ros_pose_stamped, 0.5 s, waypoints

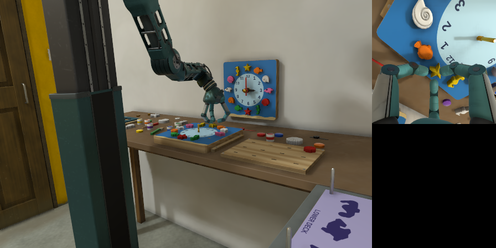R 199 421 50, 0 0 -100, -100 3 0, 26, tips 0 -21 136, 18 10 136, -18 11 137. Base. Camera 523 -734 325, -36 90 -22, 93 36 -6
pose: {position: {x: 0.1990, y: 0.4210, z: 0.0498}, orientation: {x: 0.695, y: -0.719, z: -0.001, w: 0.001}}
gripper: {position: 0.0259}
thumb: {thumb_x: 0.0000, thumb_y: -0.0215, thumb_z: 0.1357}
index: {index_x: 0.0182, index_y: 0.0105, index_z: 0.1361}
middle: {middle_x: -0.0184, middle_y: 0.0106, middle_z: 0.1367}
base: {forward: 0.0000, left: 0.0000, turn_left: 0.000}

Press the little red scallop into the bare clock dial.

pose: {position: {x: 0.3652, y: 0.3263, z: 0.0567}, orientation: {x: 0.713, y: -0.701, z: -0.002, w: 0.000}}
gripper: {position: 0.0422}
thumb: {thumb_x: 0.0000, thumb_y: -0.0293, thumb_z: 0.1368}
index: {index_x: 0.0251, index_y: 0.0144, index_z: 0.1361}
middle: {middle_x: -0.0263, middle_y: 0.0146, middle_z: 0.1367}
